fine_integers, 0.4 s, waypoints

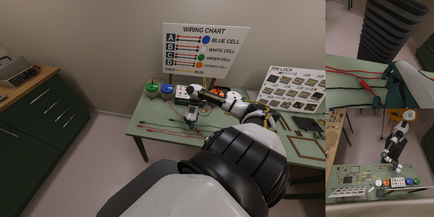R 218 -442 44, -25 -10 -96, -36 93 0, 26, tips 17 19 106, 16 75 107, 7 44 74, -10 40 66, -21 39 59. Base. Head -38 50. Camera 55 -54 657, 50 -39 -77, -61 -79 0
21811,-44223,4429,5301,-28218,720,2562,1652,1857,10633,1632,7483,10719,658,4354,7421,-1004,4017,6607,-2150,3875,5914,0,0,0,-6622,8712

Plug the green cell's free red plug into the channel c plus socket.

18706,-44585,331,5970,-28002,846,1718,1652,2357,10633,1674,6633,10726,658,4355,7431,-1006,4021,6622,-2094,3845,5875,-7,-3,1,-6620,8712
